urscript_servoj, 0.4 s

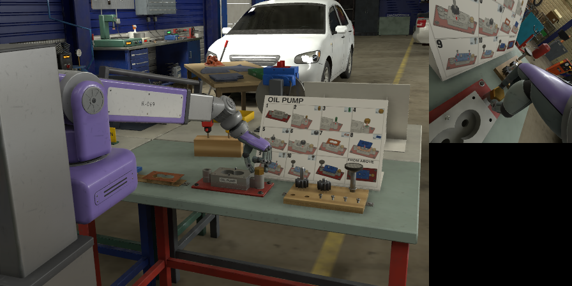R joints 17 77 98 -36 -60 71, 636 -266 73, 0 -1 -100, 27 -96 1, 12, tips 15 25 122, 15 69 123, 6 36 86, -8 31 78, -18 32 70. Torso joints 659. Base. Camera -775 -639 563, 90 34 -27, 34 -94 -3
servoj([0.2900, 1.3502, 0.098, -0.6315, -1.0552, 1.2401])
rq_move(222)
set_thumb([0.015, 0.025, 0.122])
set_index([0.015, 0.069, 0.123])
set_middle([0.006, 0.036, 0.086])
set_ring([-0.008, 0.031, 0.078])
set_little([-0.018, 0.032, 0.070])
set_torso([0.659])
set_base([0.000, 0.000, 0.0000])

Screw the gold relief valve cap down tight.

servoj([0.2903, 1.3482, 0.098, -0.6316, -1.0541, 1.2416])
rq_move(255)
set_thumb([0.017, 0.043, 0.116])
set_index([0.018, 0.050, 0.119])
set_middle([0.007, 0.034, 0.083])
set_ring([-0.008, 0.030, 0.074])
set_little([-0.016, 0.031, 0.065])
set_base([0.000, 0.000, 0.0001])
